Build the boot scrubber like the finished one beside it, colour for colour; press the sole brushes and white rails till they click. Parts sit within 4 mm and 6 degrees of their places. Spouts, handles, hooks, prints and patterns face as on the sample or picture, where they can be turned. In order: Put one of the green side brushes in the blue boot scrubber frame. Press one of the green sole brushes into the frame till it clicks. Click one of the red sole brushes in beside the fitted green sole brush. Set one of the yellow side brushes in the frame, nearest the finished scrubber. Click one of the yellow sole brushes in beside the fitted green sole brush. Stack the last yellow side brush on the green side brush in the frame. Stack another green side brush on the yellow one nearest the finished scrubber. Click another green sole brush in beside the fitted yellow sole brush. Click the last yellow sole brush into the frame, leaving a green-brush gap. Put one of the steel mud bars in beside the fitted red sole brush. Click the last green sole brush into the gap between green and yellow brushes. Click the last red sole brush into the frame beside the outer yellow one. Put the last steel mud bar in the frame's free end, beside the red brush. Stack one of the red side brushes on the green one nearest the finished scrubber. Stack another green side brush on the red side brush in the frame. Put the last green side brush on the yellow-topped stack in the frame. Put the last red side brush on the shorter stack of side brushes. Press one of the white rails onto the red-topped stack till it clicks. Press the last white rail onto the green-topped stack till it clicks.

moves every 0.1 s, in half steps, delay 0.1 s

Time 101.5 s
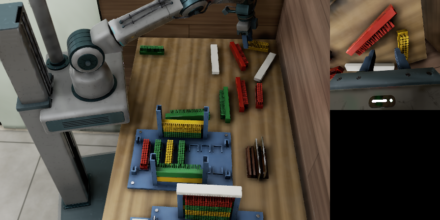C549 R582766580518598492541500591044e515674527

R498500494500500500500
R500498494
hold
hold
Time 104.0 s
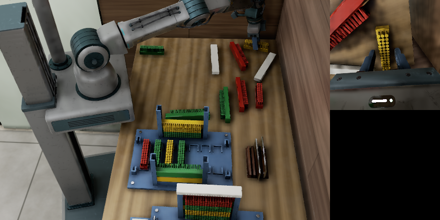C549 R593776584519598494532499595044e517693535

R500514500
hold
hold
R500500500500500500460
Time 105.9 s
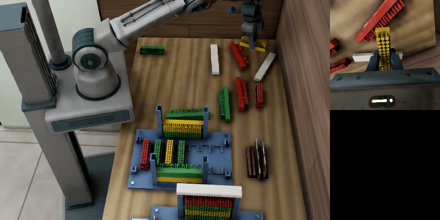C549 R583759563518598491550499587024e515663516

R455474400500526500500
R455476400499526503500
R455476400499524503500
R455474400500524500500
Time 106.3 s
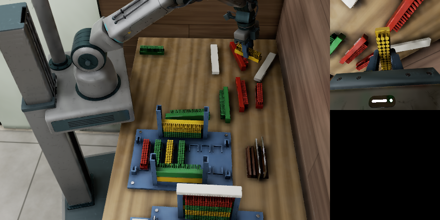C549 R572753540515598487567499575024e506645501

R452474398500526500500
R453474400499526503500
R453476400499526503500
R455474400500526500500
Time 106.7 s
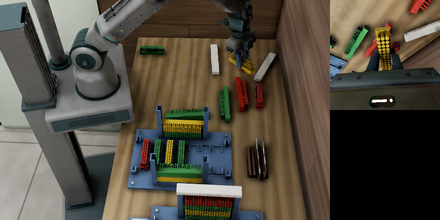C549 R563748521513598485578499563024e499636493

R455474400500526500500
R455474400500526500500
R455476400501526502500e445466460
R453476400501524502500e444468462
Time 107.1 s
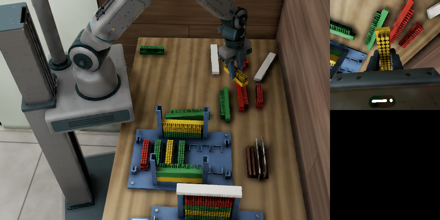C549 R553742498510598483589499546024e485626483

R453474400498524501500e444470469
R453474400498526501500
R453474400500526500500
R455476400501526502500
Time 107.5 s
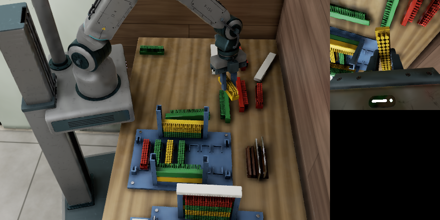C549 R543736478506598482596499529024e474620477

R455478400500526500500
R455484400500526500500
R452492398500526500500
R453504400498526501500
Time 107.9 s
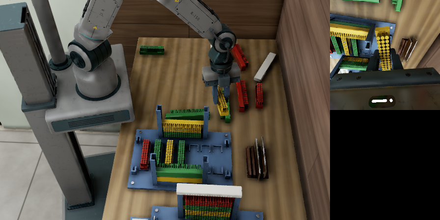C549 R534732460503598481599499513024e467617474

R458530407498524501500
R463556420500520500500
R474582441501514502500
R483600464498510501500
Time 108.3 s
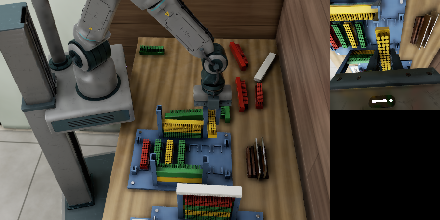C549 R525739439500598481600499495024e467621466

R491608484
R496606495
R500592500500500500500
R501576502
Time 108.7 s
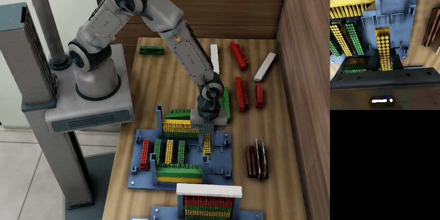C549 R523760436498598481600500492024e481631461

R501556502
R501540502
R500522500
hold
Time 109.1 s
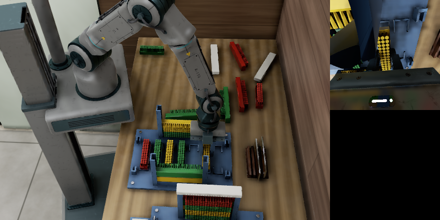C549 R523770436498598481600500492024e486635460

hold
hold
R499506503
R498510505
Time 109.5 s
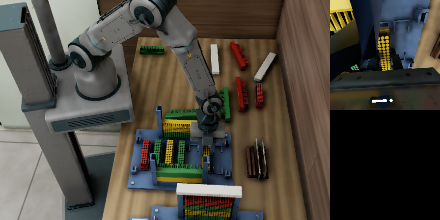C549 R523771436499598481600500492024e487636460

R497514503
R501514502
R500516500
R500516500
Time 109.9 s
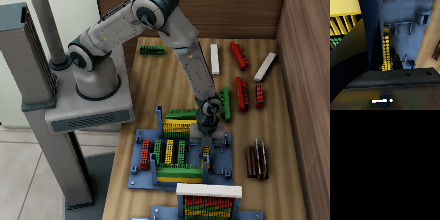C549 R523773436498598481600500492024e489638460

R500516500
R500518500
R499522498
R499530498
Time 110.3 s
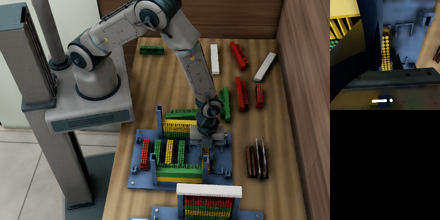C549 R523775436499598481600500492024e490639460

R499532498
hold
hold
R500518500
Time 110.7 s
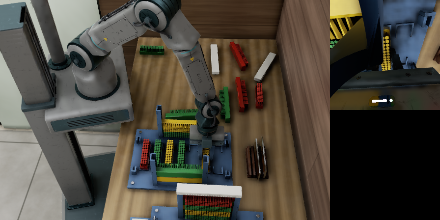C549 R523775436499598481600500492024e490639460

R500506500500500500510
R500502500500500500506
hold
hold
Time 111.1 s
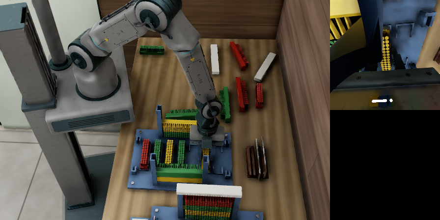C549 R523775436499598481600500492030e490639460

hold
hold
R501482502
R501460502
R502440499
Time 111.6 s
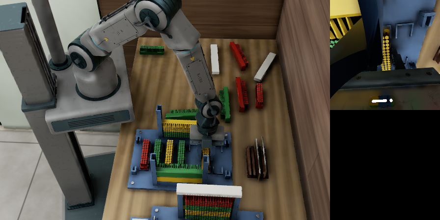C549 R523774436499598481600500492030e489638460

R510436498503500501500
R539448495511500500500
R570464491519500499488
R594482488527500498500
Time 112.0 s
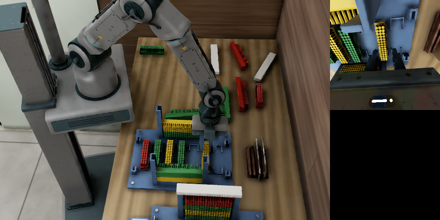C549 R528761436499599485600500492029e480633455

R609490486531500496500
R611496487531500496500
R607496487529500497500
R593500490525500498500
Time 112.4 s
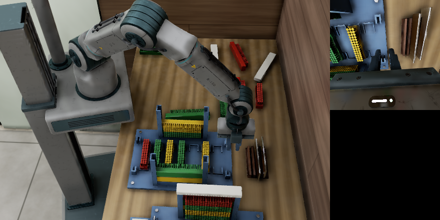C549 R550758433501600506600500492018e484647442

R576504491521500498500
R553512493514500497500
R535516496507500497500
R517512500504500498500
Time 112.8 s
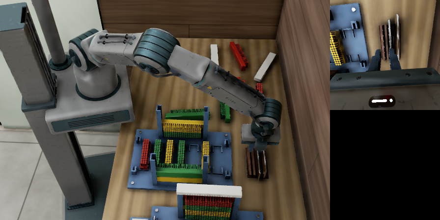C549 R564759431502598519600500492018e490659438

R506506500
hold
hold
R504510505500500500491
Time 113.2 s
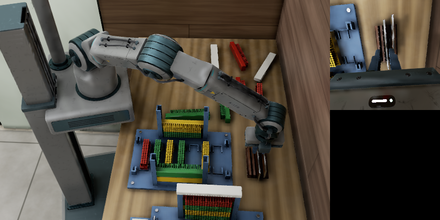C549 R565760431502598520600500492018e490660437

R507518508
R506528509
R503534503
R500538500
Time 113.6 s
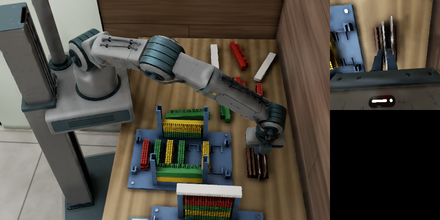C549 R566764432502598520600500492009e492663437

R500536500
R498530501
R500524500
R500516500
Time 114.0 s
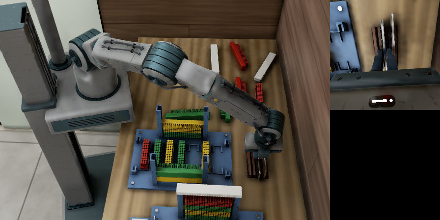C549 R566769432502598520600500492009e493666437

R500510500
hold
hold
R500502500500500500491
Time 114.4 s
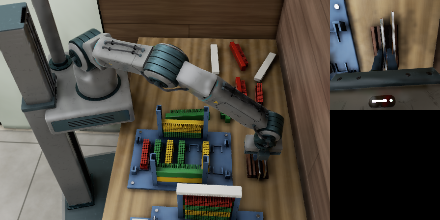C549 R566772432502598520600500492009e494667437

hold
hold
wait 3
R500482500
R500458500
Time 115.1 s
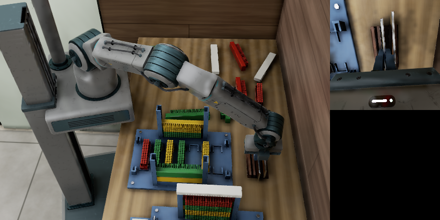C549 R566771432502598520600500492004e494667437

R500428500
R498410501
R491398499e469442508
R481398501
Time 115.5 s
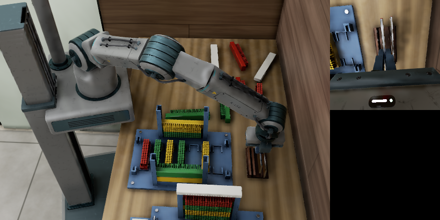C549 R566756432502598520600500492004e489657439

R450414503
R421434508
R402448508
R400452508
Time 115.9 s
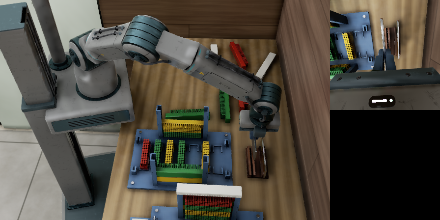C549 R554740433502598520600500492004e475641441

R398456509
R398456509
R393462509
R393472509
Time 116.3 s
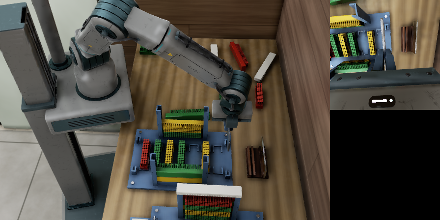C549 R533730435502598520600500492004e458627446

R391486508
R389494508
R387500509502500499500
R388500511
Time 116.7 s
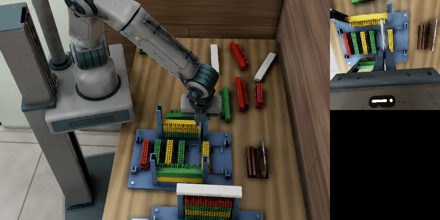C549 R513727437502598520600500492004e447620453

R390502510
R391504508e451472561
R395518508e461480548
R400536508
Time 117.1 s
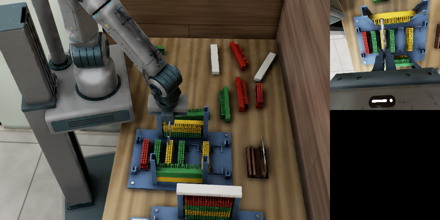C549 R488728439503598520600499492004e434612467

R417564508
R433584506
R443594504
R448590504
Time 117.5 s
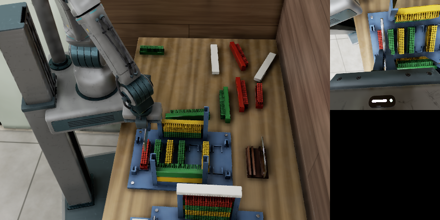C549 R471742441502598521600499492004e431615459

R457580505
R468568502
R483552500
R492536501
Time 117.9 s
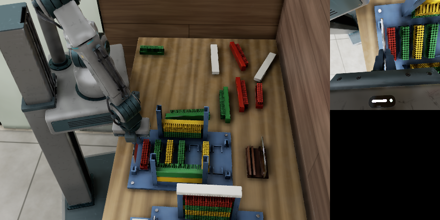C549 R464756441503598521600499492004e431620449

R496520502
hold
hold
hold
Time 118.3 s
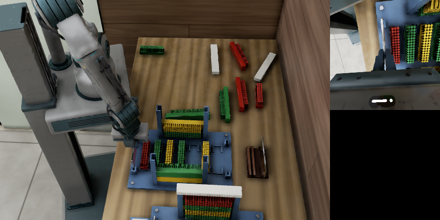C549 R463761442502598521600499492004e433623445

R499508503
R498514505
R498518505
R501518502498500501500
R500518500
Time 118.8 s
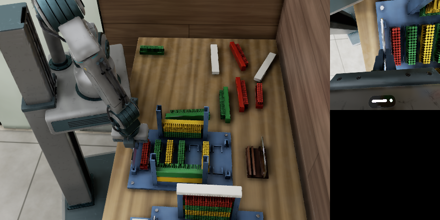C549 R462763442502598521600499492004e435625442

R500516500
R498516501
R500516500
hold
